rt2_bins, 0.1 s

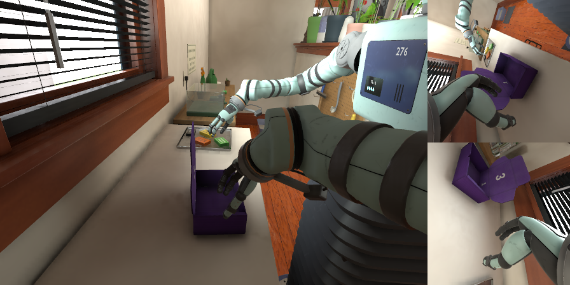R 472 -272 117, 40 -11 -91, 56 82 15, 47, tips 12 10 105, 18 69 106, 3 70 106. L 429 186 156, 42 5 -90, -11 99 1, 54, tips 12 -6 104, 18 -73 105, 3 -72 105. Base. Camera 433 537 424, 6 -92 -40, -100 -8 2

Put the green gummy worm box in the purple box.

0 127 115 128 132 136 118 70 128 128 128 128 128 128 128 128 128 128 128 128 128 128 128 83 128 128 128 128 128 128 128 128 128 128 128 128
